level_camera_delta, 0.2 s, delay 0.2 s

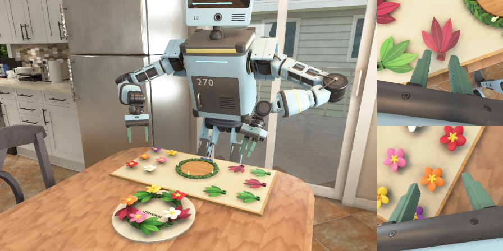R -240 427 1160, 10 88 -47, -98 0 -21, 66. L 243 451 1054, -37 89 -26, -55 1 84, 28. Base. Camera 1264, 0 29 96, 100 1 0

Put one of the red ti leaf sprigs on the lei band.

R499499500500500500500 L496510500 B500500500
